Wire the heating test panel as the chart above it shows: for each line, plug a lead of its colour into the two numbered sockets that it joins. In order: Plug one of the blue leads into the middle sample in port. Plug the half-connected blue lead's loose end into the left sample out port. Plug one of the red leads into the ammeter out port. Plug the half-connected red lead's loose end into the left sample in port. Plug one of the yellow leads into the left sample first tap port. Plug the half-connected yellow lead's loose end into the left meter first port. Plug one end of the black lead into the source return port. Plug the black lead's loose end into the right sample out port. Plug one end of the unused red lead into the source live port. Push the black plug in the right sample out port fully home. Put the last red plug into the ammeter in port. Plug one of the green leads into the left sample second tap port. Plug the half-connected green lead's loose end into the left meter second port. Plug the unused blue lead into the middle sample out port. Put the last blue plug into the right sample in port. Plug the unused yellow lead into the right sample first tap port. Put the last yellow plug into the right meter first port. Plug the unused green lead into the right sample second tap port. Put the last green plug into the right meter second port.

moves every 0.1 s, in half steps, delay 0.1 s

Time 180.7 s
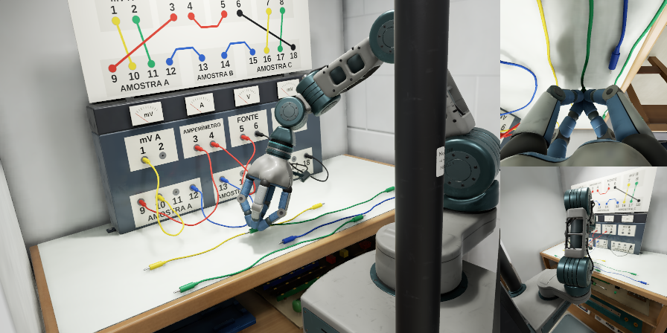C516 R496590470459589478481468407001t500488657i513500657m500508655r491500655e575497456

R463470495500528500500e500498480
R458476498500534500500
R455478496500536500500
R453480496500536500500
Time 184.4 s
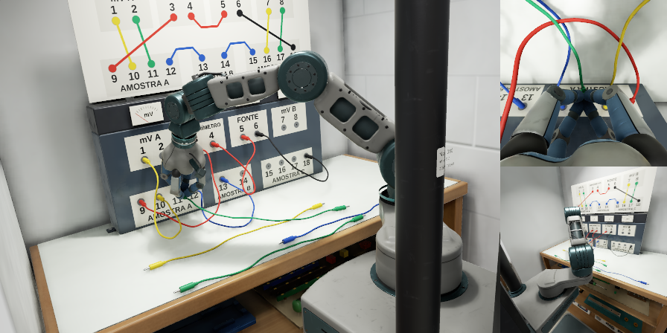C516 R449581510478590538406470517001t500488657i513500657m500508655r491500655e529511461

R488500521
R491498515
R493500511
R495500507
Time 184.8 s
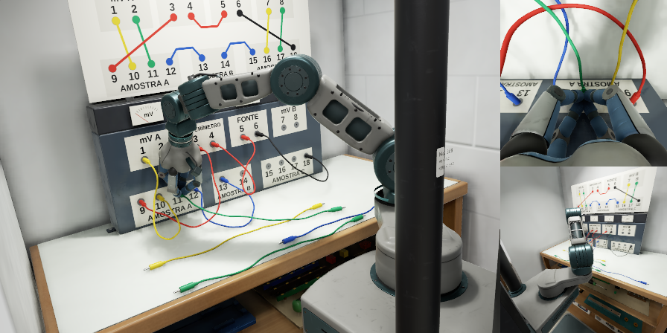C516 R446581514478590538406470518001t500488657i513500657m500508655r491500655e526513464

R497500506e498510502
R499500506
hold
hold
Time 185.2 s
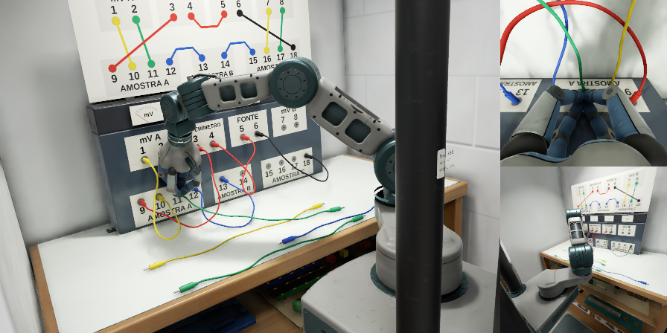C516 R446581514478590538406470518001t500488657i513500657m500508655r491500655e525514464

R499500506507502505500
R497500508513502509500
R495500511515500509500
R495498511515500509500
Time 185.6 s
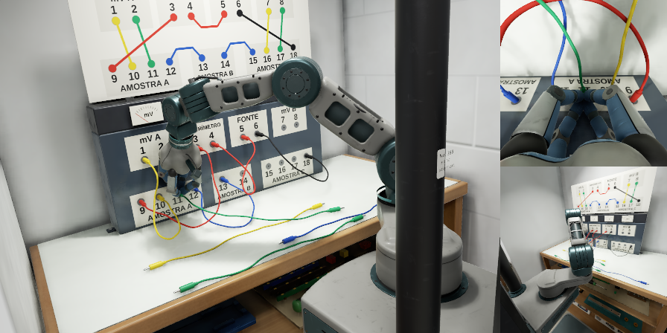C516 R445581515475587542408466516001t500488657i513500657m500508655r491500655e526514463

R491498515
R490498519
R490498523
R492500519
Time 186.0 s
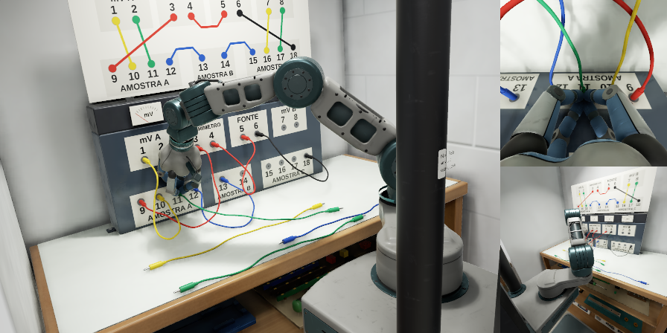C516 R445581516473585546408463515001t500487657i513500657m500508655r491500655e526514462

R492500519
hold
R495500513
R501500506
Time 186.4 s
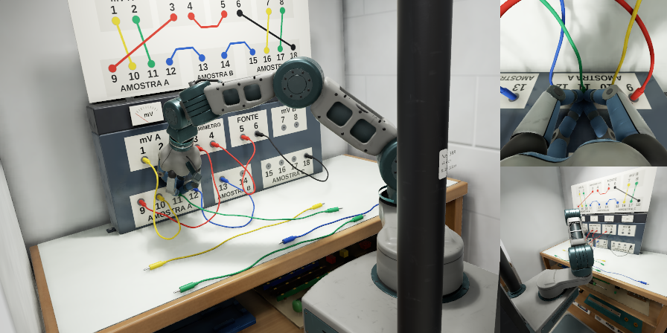C516 R445581516473585546408463514001t500487657i513500657m500508655r491500655e526514462

R502500502
R504500498
hold
hold
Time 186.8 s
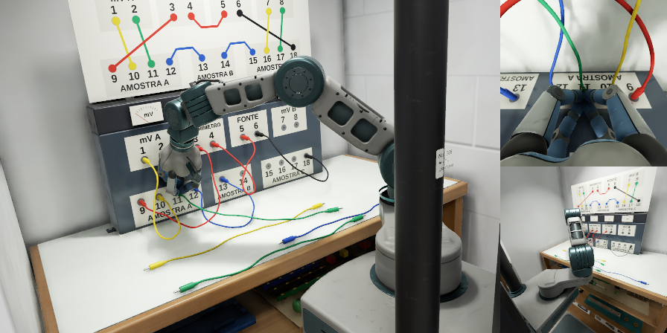C516 R445581516472584547409462515001t500488657i513500657m500508655r491500655e527513462

R502500498i466500476r529500478
Rt500517490i474500483m500480486r521500485
Rt500504497i491500495m500497497r505500497
Rt500495500i504500500m500510502r492500502
Rt500493501i506500501m500511503r491500502
Rt500493501i507500501
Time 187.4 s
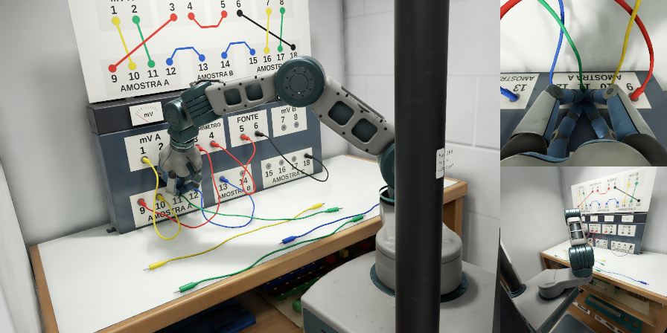C516 R445581516472584547409462515007t500486656i514500656m500512655r488500656e527513462

Rt500494501m500507502r494500501
Rt500498501i504500501m500506502r495500502
Rt500501500i500500501m500507502r494500502
Ri499500500
R501498506m500507503
Ri499500499m500507503r494500502
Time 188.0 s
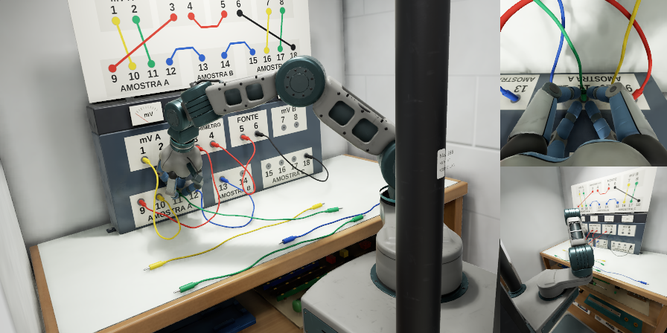C516 R445581515473584547409462514017t500481658i520500658m500517656r483500656e527513461

Rm500507504r494500503
Rm500508503r494500503
R500494504m500508503r494500503
R502488500
R507474491500506500500m500508503r494500502
R510460481500510500500
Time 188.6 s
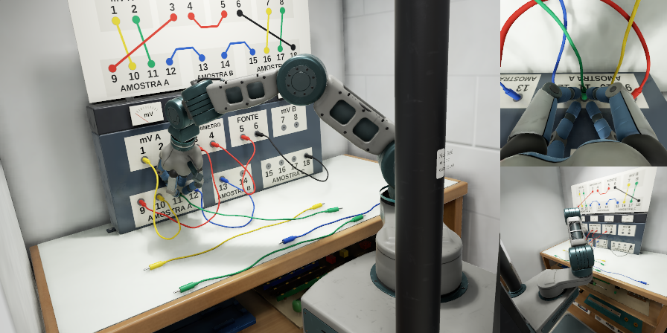C516 R446579514473584547409462515021t500481658i519500657m500520658r479500659e528513461

R515444466500516500500m500502501r501500499
R520430458500524500500m500496498r504500498
R526418451500530500500m500494498
R530416451498536498500r503500499
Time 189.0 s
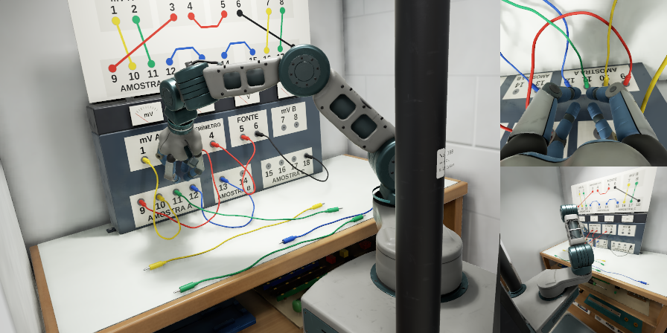C516 R450567507479584550412462528023t500481657i519500657m500523659r479500658e528508457

R542424456498540498500
R553438461498540498500e467462471
R568454474500540498500e488460477
R581468486500540498500e508458483
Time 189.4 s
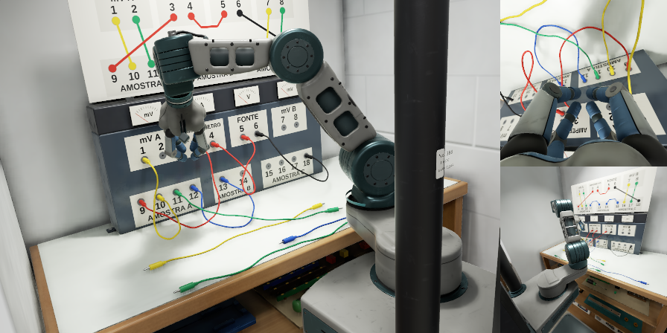C516 R460551499493585552423462551020t500481657i519500657m500519658r481500657e524501451

R596484499498542498500e529460489
R605496504498542498500e541466488
R609500508498540498500e544474482
R609500508498540498500e542482474
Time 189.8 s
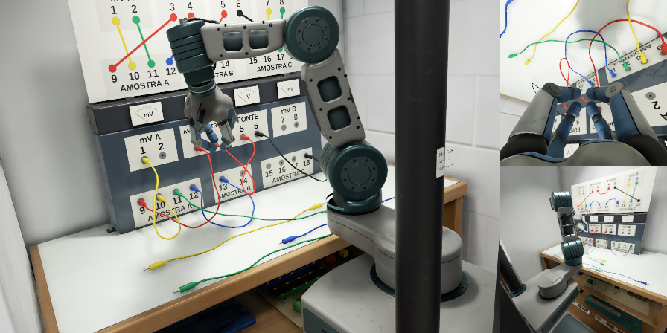C516 R481548499508586551441463571020t500481657i519500657m500519658r481500657e531492448

R609500508498540498500e535490467
R611500508498540498500e528498461
R611502508500540498500e522502460
R609502508500542498500e517502462
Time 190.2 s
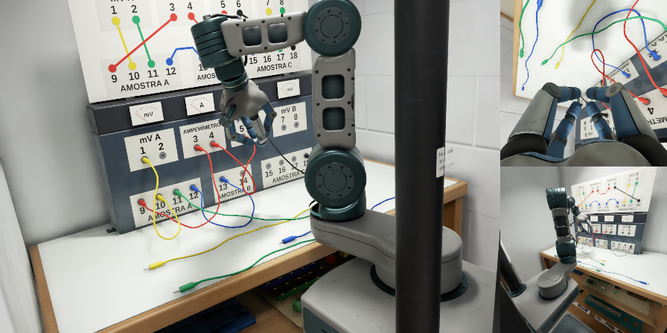C516 R505548501521587545463464586020t500481657i519500657m500519658r481500657e540490442

R609500510498542500500e511502467
R609500510498540500500e507502467
R603508508498540498500e497502470
R591518508500540498500e490502475
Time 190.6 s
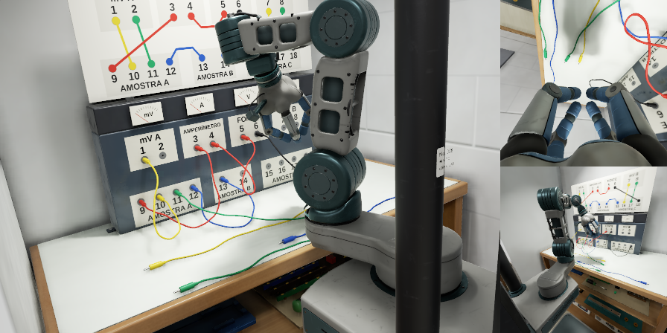C516 R528549503533587536490465593020t500481657i519500657m500519658r481500657e544491434

R573536507500540500500e484500483
R555554507500538500500e486500499
R535576505500538500500e487498515
R518592504500538502500
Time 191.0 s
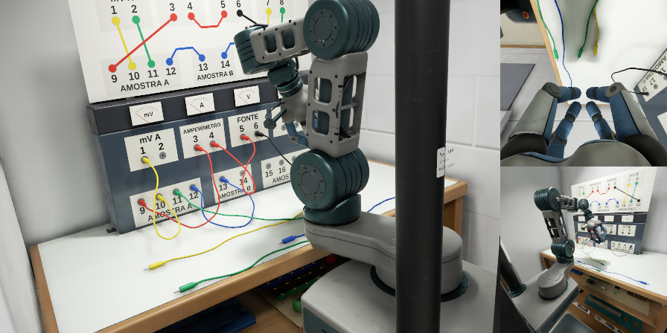C516 R542558504541588524517466593020t500481657i519500657m500519658r481500657e542491431

R508598501500536502500
R508594499500532502500
R508580499500524502500
R508562499500516504500
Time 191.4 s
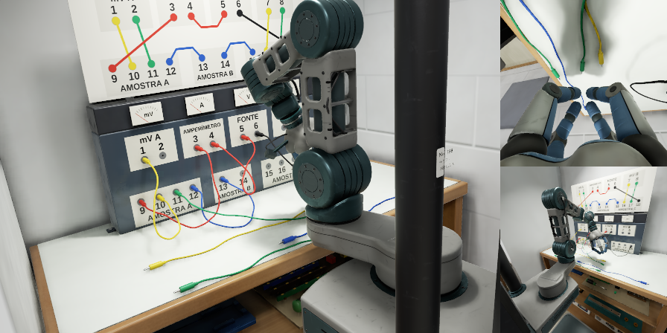C516 R545578504546588513540467585020t500481657i519500657m500519658r481500657e537490439

R508542499500510504500
R508524499
R502510500
hold
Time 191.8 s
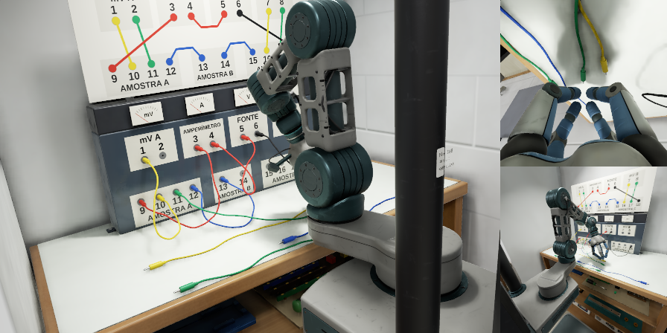C516 R546586504546588510546467583020t500481657i519500657m500519658r481500657e535490444

hold
hold
hold
R500510500
R500520500
